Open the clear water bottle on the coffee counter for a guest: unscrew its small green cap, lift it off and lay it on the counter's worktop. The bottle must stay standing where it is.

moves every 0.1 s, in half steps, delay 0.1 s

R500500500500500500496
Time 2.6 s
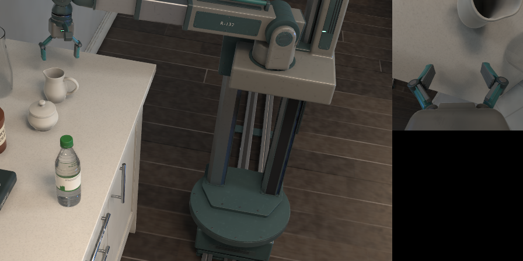C540 R418787679495599487409490459096e445733688

R506486496
R514464490498502502488
R527434473496502504500
R541408455494504506490
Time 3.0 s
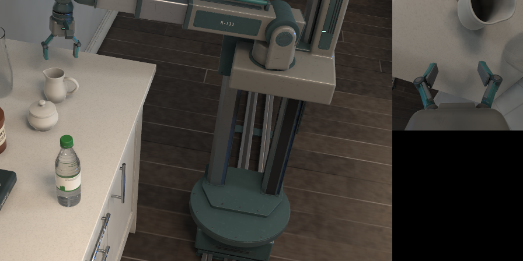C540 R420781677494599486409489460084e448729687

R551396435492504508500
R554396421492506508488
R556404407492506508500
R556414397492506508488
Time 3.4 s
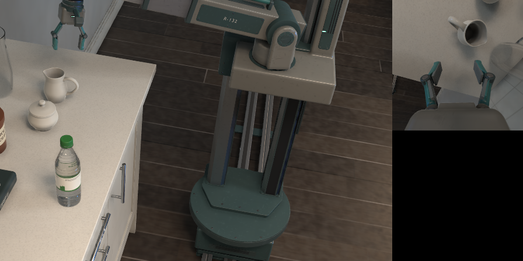C540 R429764665489598482409483463067e459714678

R554422389492504508500
R554430383492504508488
R552438379490504508500
R552444375490506506489
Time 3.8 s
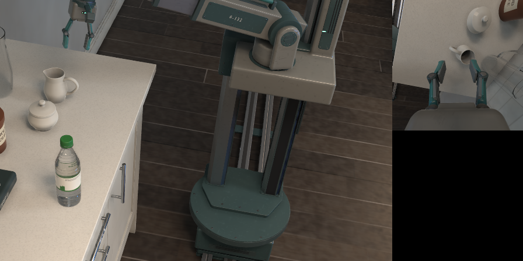C540 R438751645483596478409477467050e471704664

R550450371490506506500
R548454369490504508489
R547458367490504508500
R547462367490504508488
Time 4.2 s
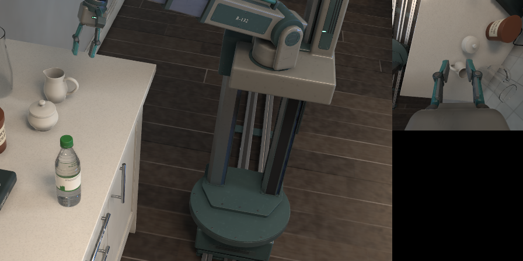C540 R447742622478594474409471471034e481698647

R545468365490504506500
R543470365490504506494
R543472363490504508500
R545474363490504508500
